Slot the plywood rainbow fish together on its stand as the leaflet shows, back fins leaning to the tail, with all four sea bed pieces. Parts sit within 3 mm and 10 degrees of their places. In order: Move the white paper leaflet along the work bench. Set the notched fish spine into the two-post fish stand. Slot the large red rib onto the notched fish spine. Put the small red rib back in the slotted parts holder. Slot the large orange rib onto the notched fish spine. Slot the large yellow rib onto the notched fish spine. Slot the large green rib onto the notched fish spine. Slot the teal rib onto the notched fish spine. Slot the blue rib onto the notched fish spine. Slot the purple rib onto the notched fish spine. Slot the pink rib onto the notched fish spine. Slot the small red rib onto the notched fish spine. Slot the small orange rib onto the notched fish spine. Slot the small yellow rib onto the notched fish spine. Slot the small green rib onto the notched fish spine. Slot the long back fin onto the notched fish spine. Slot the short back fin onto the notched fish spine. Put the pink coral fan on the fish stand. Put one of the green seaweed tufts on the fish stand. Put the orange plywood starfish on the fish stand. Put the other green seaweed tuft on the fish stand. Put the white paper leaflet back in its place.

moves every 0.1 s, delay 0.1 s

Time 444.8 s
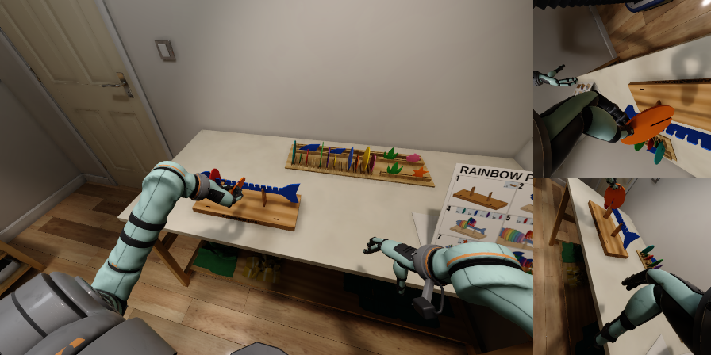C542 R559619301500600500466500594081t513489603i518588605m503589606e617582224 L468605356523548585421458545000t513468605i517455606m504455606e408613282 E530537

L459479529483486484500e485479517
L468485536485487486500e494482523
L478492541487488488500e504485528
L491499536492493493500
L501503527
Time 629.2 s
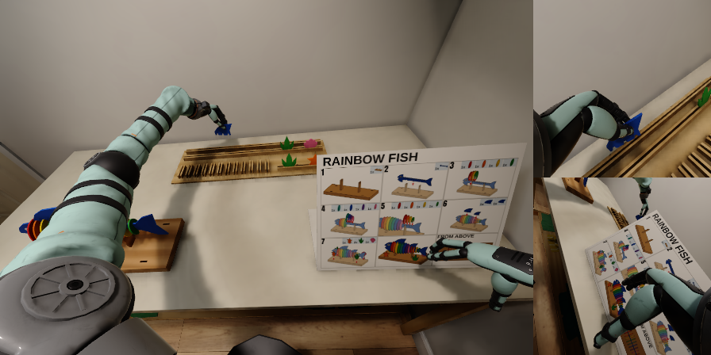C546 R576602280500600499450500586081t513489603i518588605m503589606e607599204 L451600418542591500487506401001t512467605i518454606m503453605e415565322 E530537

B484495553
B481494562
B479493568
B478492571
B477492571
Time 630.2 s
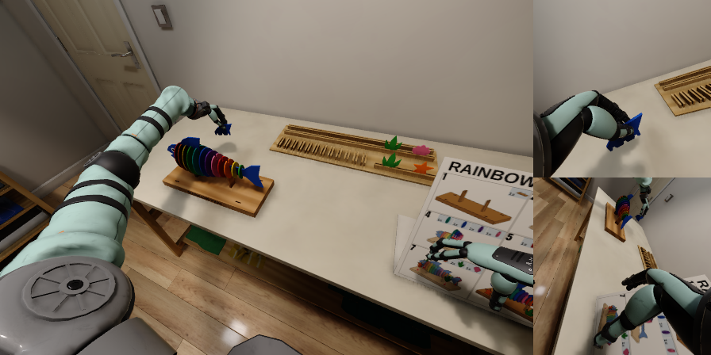C546 R576601281500600500450500586081t513489603i518588605m503589606e608599205 L452600418542591500487506401001t512467605i518454606m503453605e416565323 E530537

B495498516
hold
hold
hold
hold
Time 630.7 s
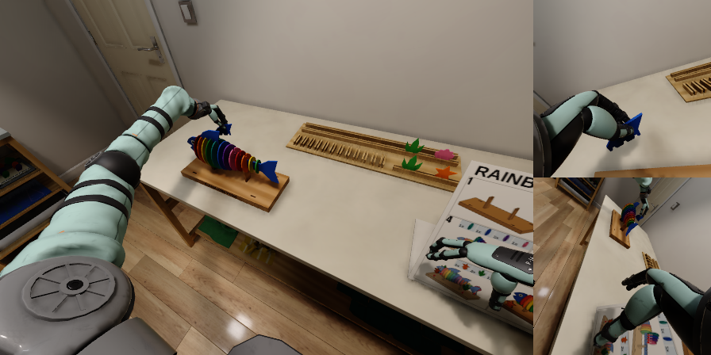C546 R576602281500600500450500586081t513489603i518588605m503589606e607599205 L452600418542591500487506401001t512467605i518454606m503453605e416565323 E530537

hold
hold
hold
hold
R499488504500501500500 L501485496
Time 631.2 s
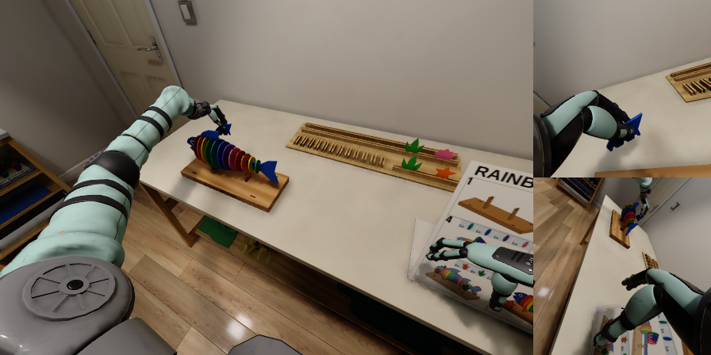C546 R576602280500600500450500586081t513489603i518588605m503589606e607599205 L451600418542591500487506401001t512467605i518454606m503453605e416565323 E530537

R497475508500503500500 L503473492500501500500
R496466512500508500500 L510470480500504500500
R496461515500513500500e513469529 L517472467500508500500
R495459515501516500500e511466530 L520478458500511500500
R495459515501517500500e510462527 L522484454499512500500
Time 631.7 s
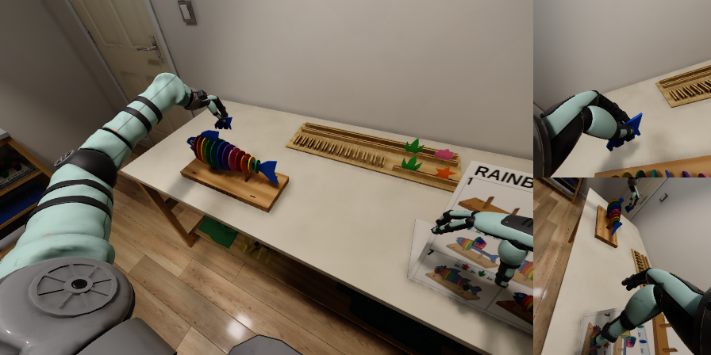C546 R574588286500600499460501592081t513489603i518588605m503589606e613588215 L455589410542591498481506402001t512467605i518454606m503453605e408561320 E530537

R496460515501517500500e508458526 L523487453499513501500
R496460515501517501500e505457525 L524488453499513501500
R496460515500517501500e502456524 L524492454499513500500
R496460516500517500500e499454523 L522497458499511499500
R496460515501517500500e496455521 L514507471499507499500
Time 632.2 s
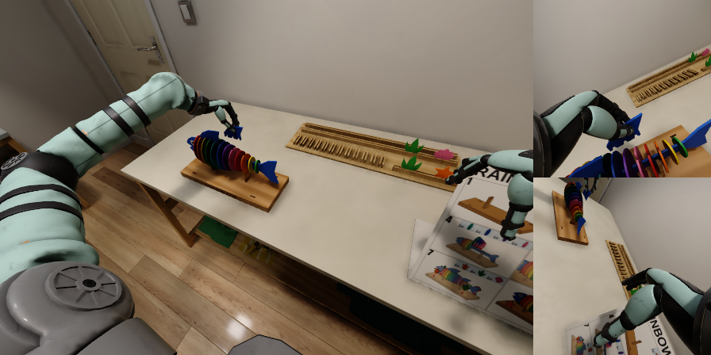C546 R572564296500600499496501600081t513489603i518588605m503589606e618563229 L469583383538592487457505410001t512467605i518454606m503453605e396555312 E530537

R495460515501517500500e493456519 L506516486
R495460515501517500500e489455518 L501511495
R495460515501517500500e486456516 L500503498
R496460515501517500500e482457516
R496459514501516500500e480459514
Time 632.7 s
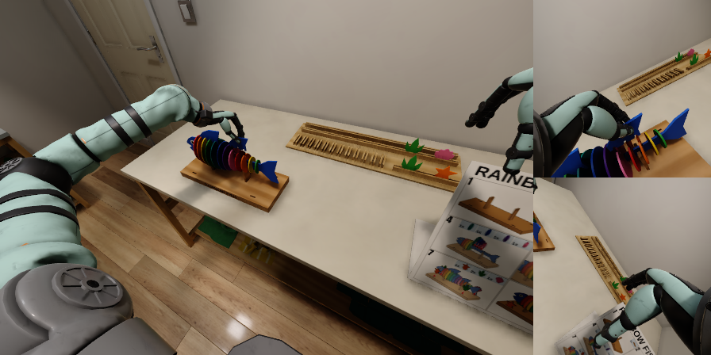C546 R569543306500600499528501596081t513489603i518588605m503589606e613537239 L472588378538591485454505411001t512467605i518454606m503453605e394555309 E530537

R496459514501515500500
R496460515501514500500
R496467512501509500500
R497476508
R500487503
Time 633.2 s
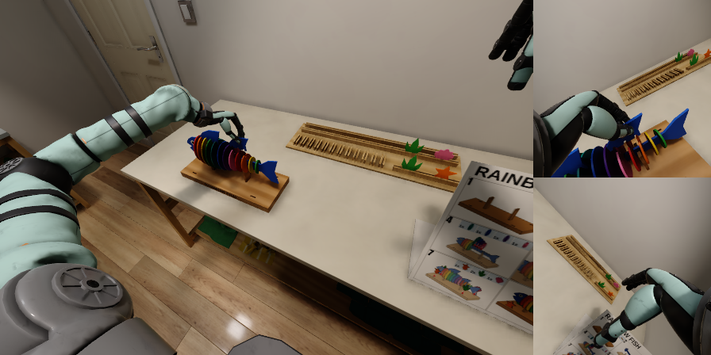C546 R567525314500600500550501587081t513489603i518588605m503589606e601516245 L472588378538591485454505412001t512467605i518454606m503453605e394555309 E530537

hold
hold
R500499498
hold
R500498498500501500500
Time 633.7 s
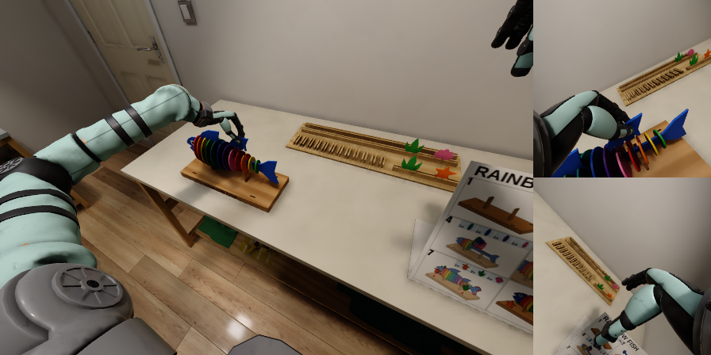C546 R567522315500600500550500587081t513489603i518588605m503589606e599514246 L472588378538591485454505412001t512467605i518454606m503453605e394555309 E530537

hold
R500499498500500500500 L500498498
hold
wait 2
L500504499
L500509499500500501500
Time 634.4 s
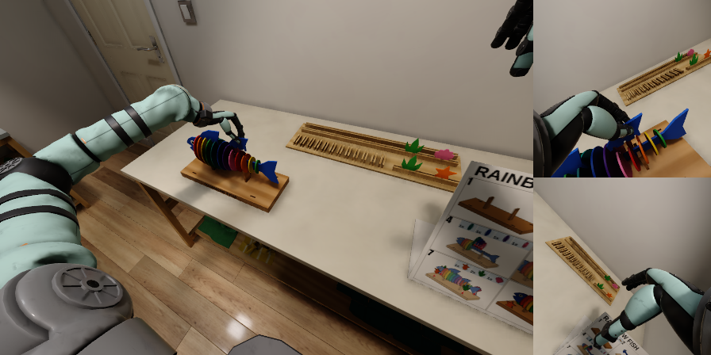C546 R567522315500600500550500587081t513489603i518588605m503589606e599514246 L472588378538591485454505412001t512467605i518454606m503453605e394555309 E530537

L500510499
L500509499
L500508499
L500508498
L500507498t502495498i500503499m500502499
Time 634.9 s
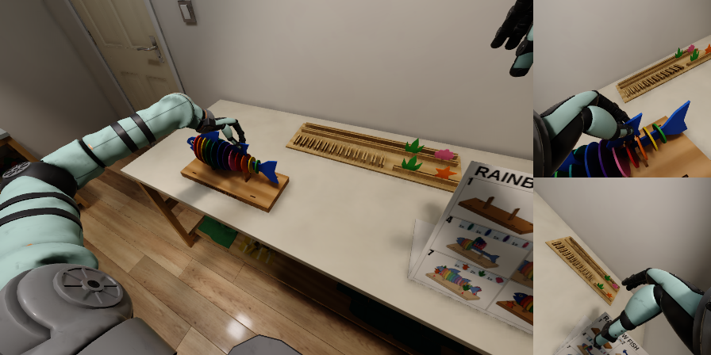C546 R567522315500600500550500587081t513489603i518588605m503589606e599514246 L472594378538591485454504412001t512467605i518454606m503453605e394558309 E530537

L500506499
L500503499
hold
hold
R494499486 Lt500497499i500501499m500501499
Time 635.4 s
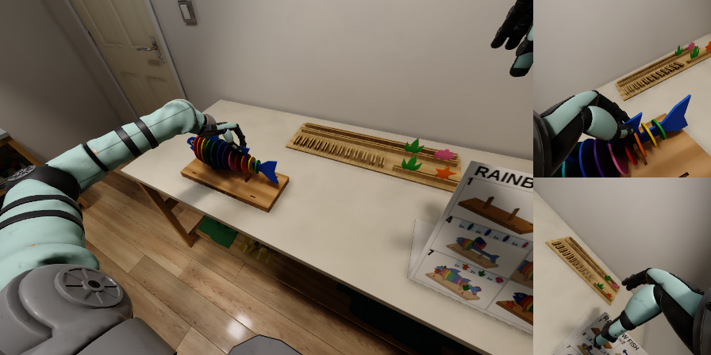C546 R567522315500600500550500587081t513489603i518588605m503589606e599514246 L472597378538591485454504412001t513467605i518454606m503453605e394560309 E530537

R486498473e505492489 Lt500500501i499500500m500501500
R480497462e505487484 Lt500501500i500499500m500499500
R476498457e504482480 Lt500502500i500498500m500498500
R479499462e502483482 L500497499t500502499i500498500m500497500
R485498472e500487487 L499495499t500503500i500497500m500497500
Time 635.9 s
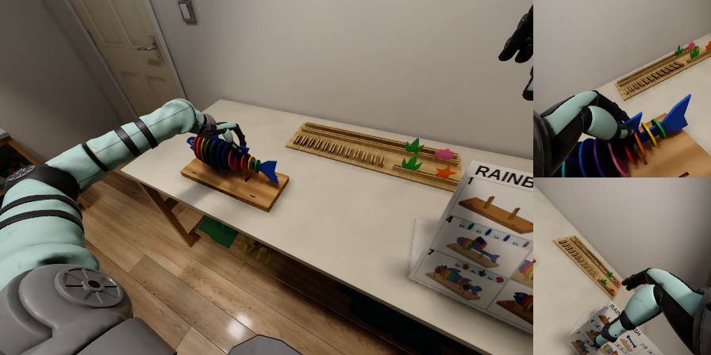C546 R558522300500600501550499587081t513489603i518588605m503589606e602507238 L471597378538591485454504412003t513469605i518453606m503452605e394560309 E530537

R493499484e499494495 L497490500t500504500i500496500m500497500
L496484503t500503500i500497500
L500484507500498501500
L505488510500495503500
L510494512501492506500
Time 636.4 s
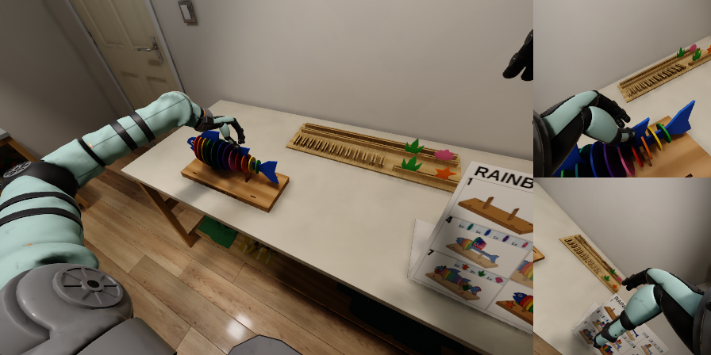C546 R554522293500600500550500587081t513489603i518588605m503589606e602504235 L471592380537592485455504411011t513472605i518449605m503449605e395558310 E530537

R500498498 L513499512502490508500
L514500511502489508500
L514500511501490507500
L512500510501493505500
L510500508501496503500
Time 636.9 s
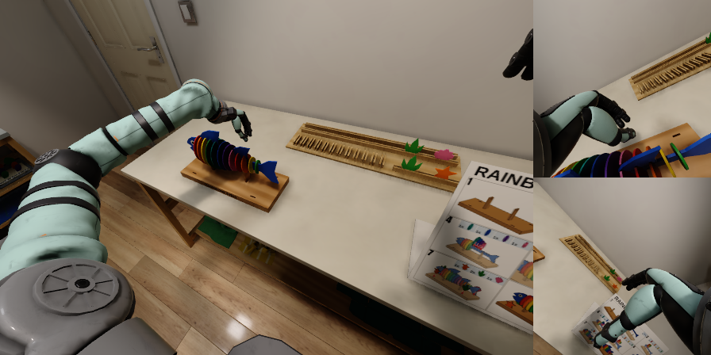C546 R554522293500600500550500587081t513489603i518588605m503589606e602504235 L477592388527596492471500404012t513473605i518449605m503449605e404558318 E530537

L506500504
hold
L500498498
hold
hold
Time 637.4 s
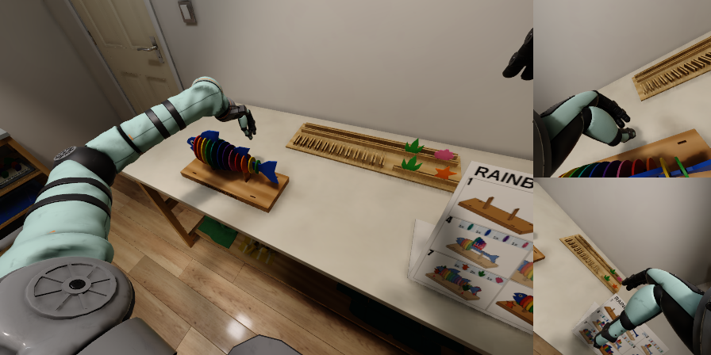C546 R554522293500600500550500587081t513489603i518588605m503589606e601504235 L479592390525597494474500403012t513473605i518449605m503449605e408559320 E530537

hold
hold
R501498498
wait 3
B501500498
B502501490
B504502478
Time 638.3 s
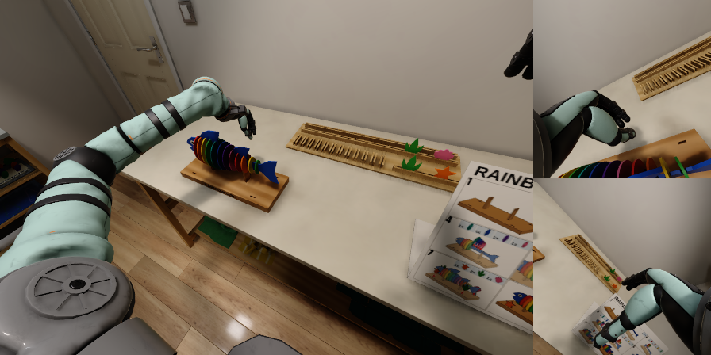C546 R554522293500600500550500587081t513489603i518588605m503589606e602504235 L479592390525597494474500403012t513473605i518449605m503449605e408559320 E530537

B507503467
R501499499 B509503457
B511503448
B513504441
B515505434
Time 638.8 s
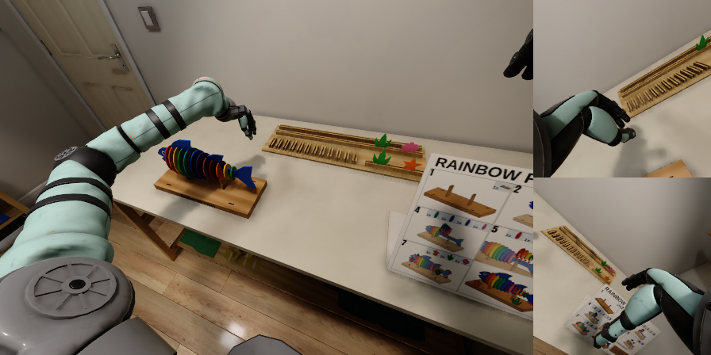C546 R554522293500600500550500587081t513489603i518588605m503589606e602504235 L480593390525597493474500403012t513473605i518449605m503449605e408559320 E530537

B516505429
B516505425
B516505423
B516505423
B516505425
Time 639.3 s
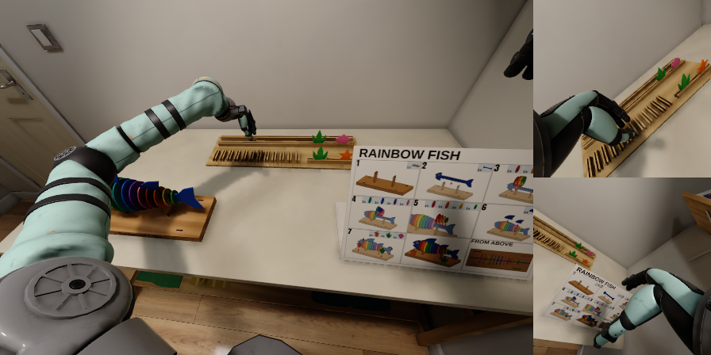C546 R554522293500600500550500587081t513489603i518588605m503589606e602504234 L479593390525597493474500403012t513473605i518449605m503449605e408559320 E530537

B516505428
B515505433
B513504440
B511504448
B509503457
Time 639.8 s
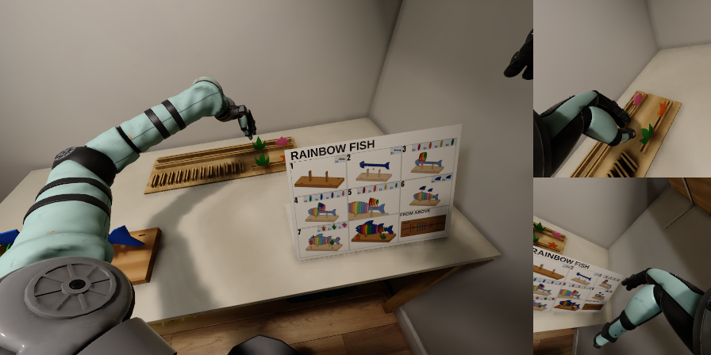C546 R554522293500600500550500587081t513489603i518588605m503589606e601504234 L479593390525597493474500403012t513473605i518449605m503449605e408559319 E530537

B507502466
B505502477
B502501489
hold
hold
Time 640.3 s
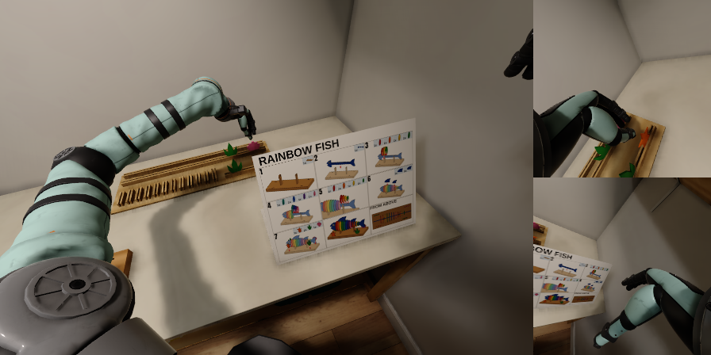C546 R554522293500600500550500587081t513489603i518588605m503589606e601503234 L479593390525597494474500403012t513473605i518449605m503449605e407559319 E530537

hold
hold
hold
hold
hold
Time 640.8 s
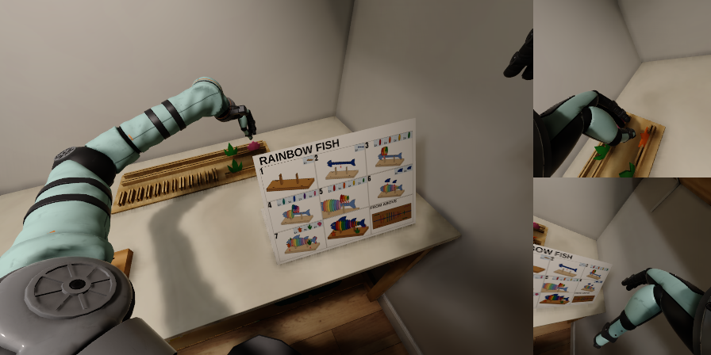C546 R554522293500600500550500587081t513489603i518588605m503589606e602504235 L479593390525597494474500403012t513473605i518449605m503449605e408559320 E530537

hold
R500500498e500500499 L500499498
R501506500e498492488 L501506499e502508503
R502516501499500500500e497491481 L501516500e502516504
R502522500e497498483 L501523500499500500500e500521505
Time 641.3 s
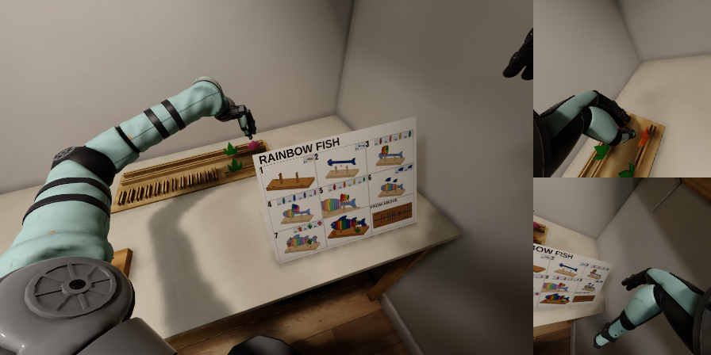C546 R554522293500600500550500587081t513489603i518588605m503589606e601500232 L479593390525597494474500403012t513473605i518449605m503449605e407559320 E530537

R501523500500500501500e497505488 L500524499e499522505
R501520499e497509491 L500520499e498520504
R500514496501500500500e496509492 L500513498501500500500e497516504
R498505494e495505492 L500503497e498509503
R498498494e496499494 L500495497
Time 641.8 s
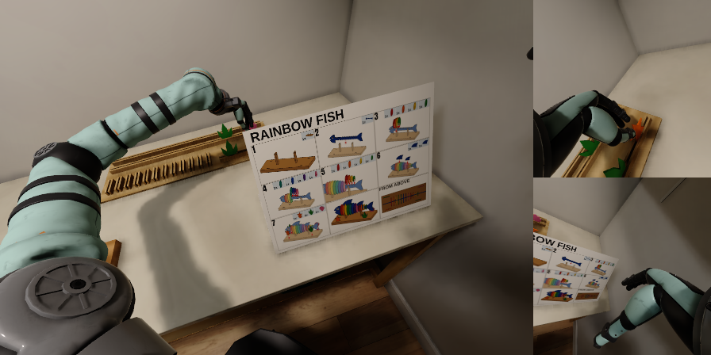C549 R550519287499600499549501587081t513489603i518588605m503589606e595487217 L474591382525597493475500403012t513473605i518449605m503449605e401554313 E530537

R499496496
hold
L500501498
hold
L500501505501499501500
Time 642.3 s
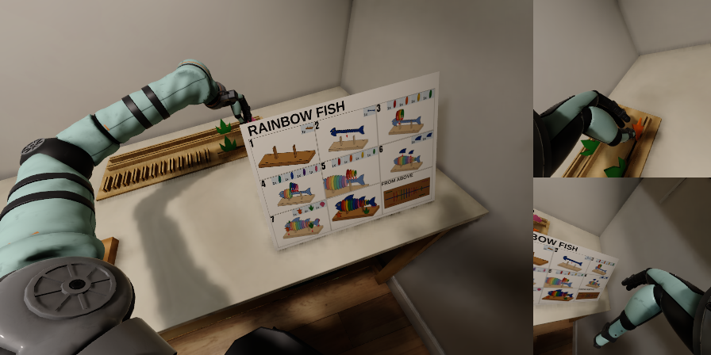C549 R549517285499600500549501587081t513489603i518588605m503589606e593485215 L473588381525597493475500403012t513473605i518449605m503449605e400552313 E530537

L498503514501496503500
L497506520501492505500
L498507522501489508500
L498507523502486511500
R501499498 L498507524502485512500
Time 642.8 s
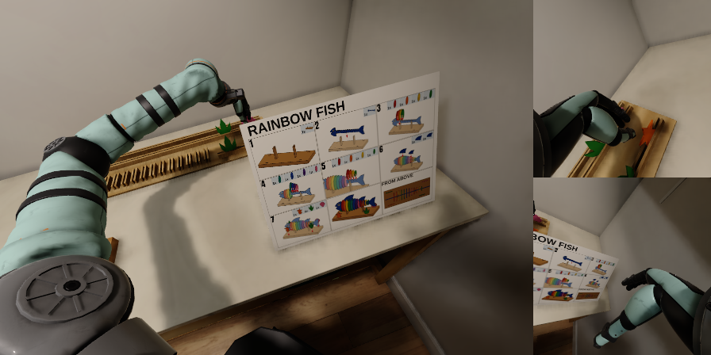C550 R549517285500600499549501587081t513489603i518588605m503589606e593485215 L472591390518598496485499401012t513473605i518449605m503449605e406555317 E530537

L498507524502485511500
L497507524502485511500
L497507524502485511500
L498507523502485511500
L498507522502487510500
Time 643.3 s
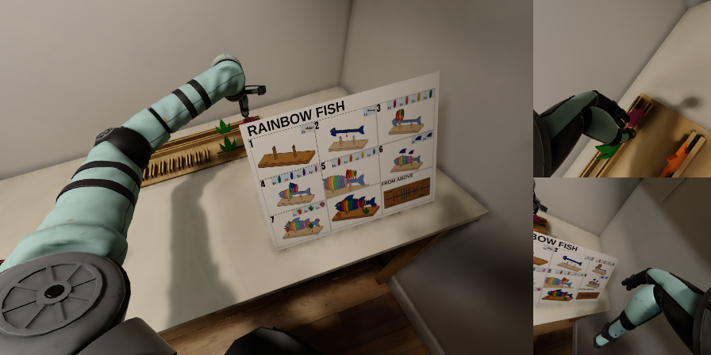C550 R549517285500600499549501587081t513489603i518588605m503589606e593485215 L470596404498600501513501401012t513473605i518448605m503449605e424558324 E530537

L498506521502491507500
L498503514502496504500
L499500505
hold
hold
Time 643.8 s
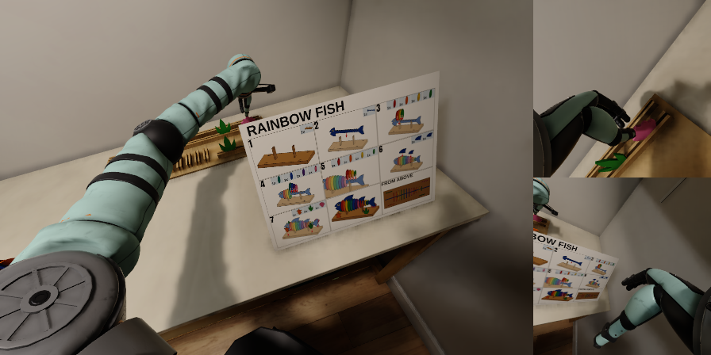C550 R549517285499600499549501587081t513489603i518588605m503589606e593485215 L468599413487599502527505404012t513473605i518448605m503449605e438558327 E530537

hold
hold
L500499498500499500500
hold
hold
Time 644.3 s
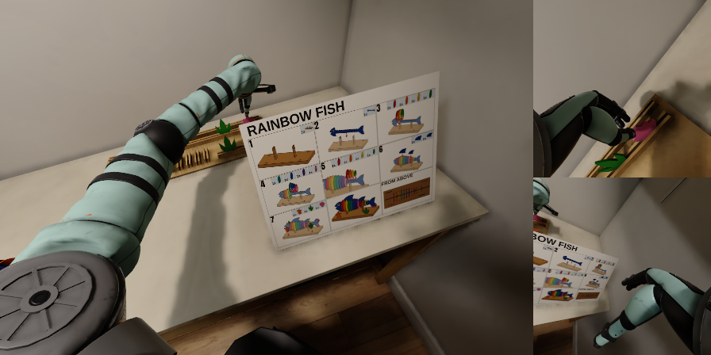C550 R549517285499600499549501587081t513489603i518588605m503589606e593485215 L468600413487599502527505404012t513473605i518448605m503449605e438558327 E530537

hold
L500504497
L499511497
L498512498
L498510498
L499506498
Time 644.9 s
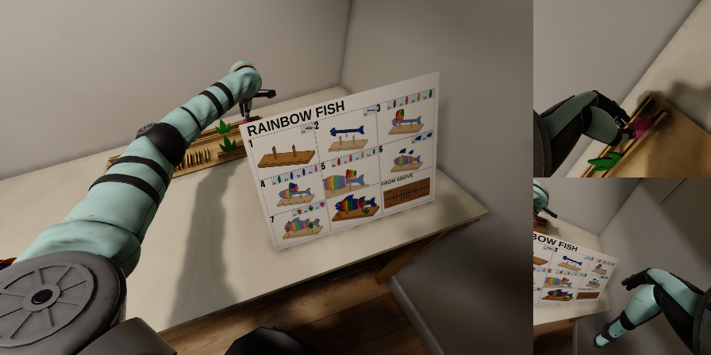C550 R549517285499600499549501587081t513489603i518588605m503589606e593485215 L468604413487599502527505404012t513473605i518448605m503449605e438560327 E530537

hold
hold
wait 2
Lt500496500i500503500m500503500
Lt500494500i500506500m500505500
Lm500505500
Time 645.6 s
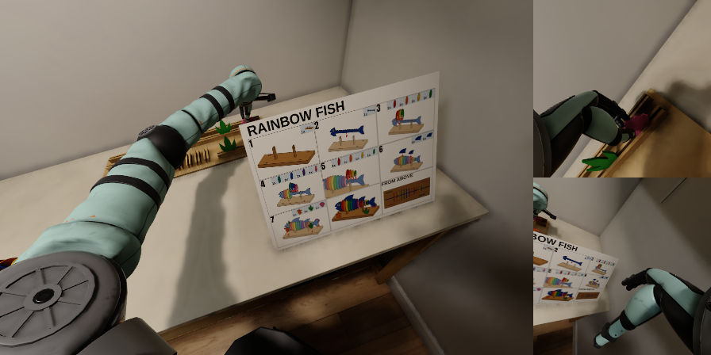C550 R549517285499600499549501587081t513489603i518588605m503589606e593485215 L468606413487599502527505404011t513472605i518449606m503449605e438561326 E530537

Lt500494500i500506500m500505500
Lt500495500i500506500m500505500
Lt500497499i500503499m500501500
Lt500495498i500503498m500500499
L500498498501500500500i500502498
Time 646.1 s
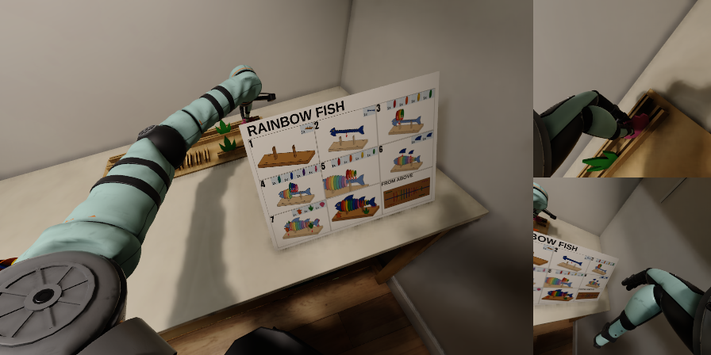C550 R549517285499600499549501587081t513489603i518588605m503589606e593485215 L468606413487599502527505404001t513468606i518454607m503454606e438561327 E530537

Li500501499
L500496498i500500499
L500492498
L500486498
L499479498500501500500
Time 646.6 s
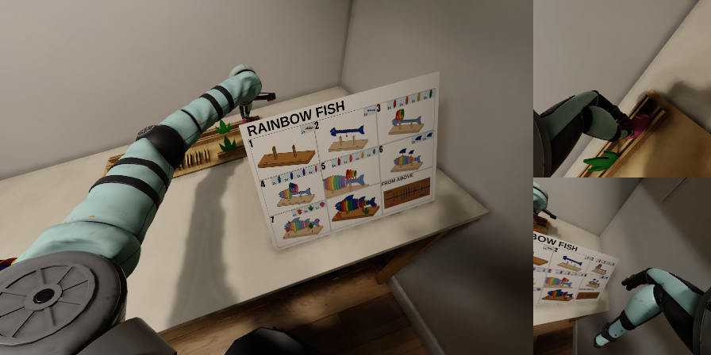C550 R549517285499600499549501587081t513489603i518588605m503589606e593485215 L468605413487599503527506404001t513469605i518456606m503454605e438561326 E530537

L500469498498505501500
L501460498495509501500
L500455499493512501500
L500454499492514501500
L501461498494511500500
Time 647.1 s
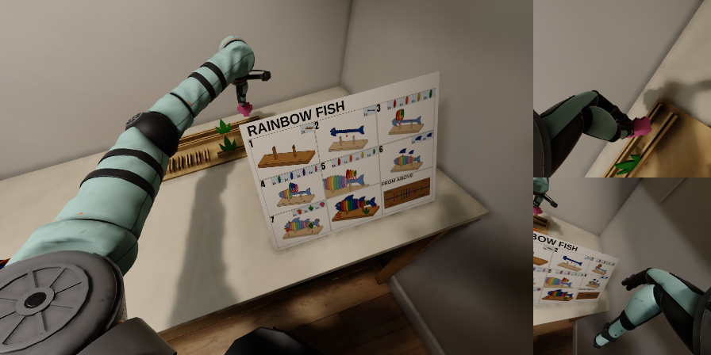C550 R549517285499600499549501587081t513489603i518588605m503589606e593485215 L467588413486599498515500401001t512468605i518456606m503453605e438553328 E530537

L501471498497506500500
L500484498499503501500
Lt502494498i500500499m500502499
hold
hold
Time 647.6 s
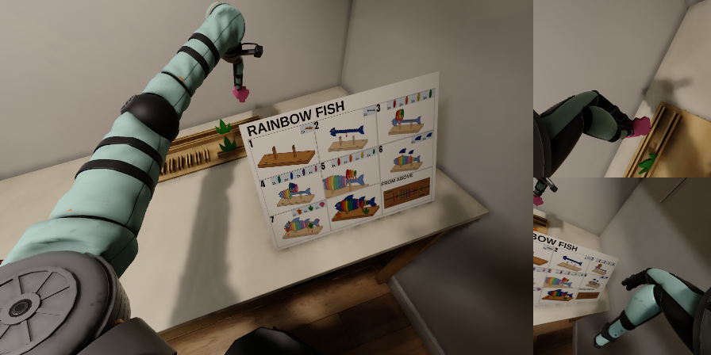C550 R549517285499600499549501587081t513489603i518588605m503589606e593485215 L468575413484599493503494400001t512468605i518456606m503453605e441546328 E530537

B500500503
B500499510
B501498521
B502496532
B502495542
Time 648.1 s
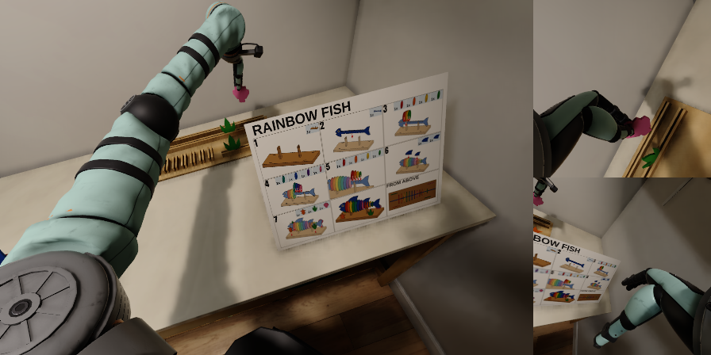C549 R549517285499600499549501587081t513489603i518588605m503589606e593485215 L467575413484599494503494400001t513469605i518456606m503454605e441546328 E530537

L500498498 B502495551
B503494560
B504493566
B504492571
B503492575
